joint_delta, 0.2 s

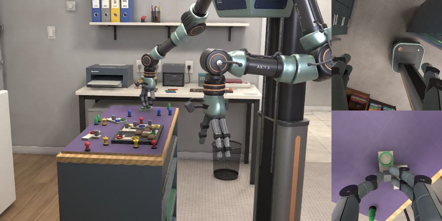R joints -13 55 42 73 -50 24, 216 -728 42, 4 -8 -100, 33 -94 9, 10, tips 0 -14 146, 12 12 147, -12 13 147. L joints -21 19 119 18 -96 99, 302 299 128, 0 0 -100, 0 -100 0, 126, tips 0 75 145, 12 -74 147, -12 -74 147. Torso joints 945. Base. Camera 748 1300 464, -29 -93 -21, -96 30 1

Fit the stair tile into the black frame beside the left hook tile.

R491505509505500505490t500504499i500497499m500496499 B500500500
